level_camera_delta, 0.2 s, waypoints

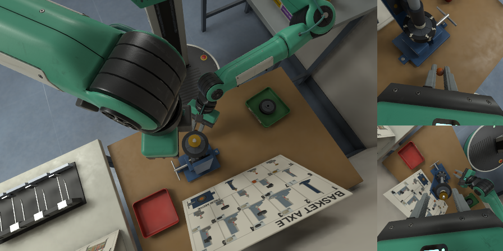R -61 378 98, -2 100 1, -3 -1 100, 55. L -23 752 207, -27 84 -47, -87 0 50, 17. Base. Camera 812, -6 95 30, 100 7 0

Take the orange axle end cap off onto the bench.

R538519502500500499500 L500534500500500500491 B500500500
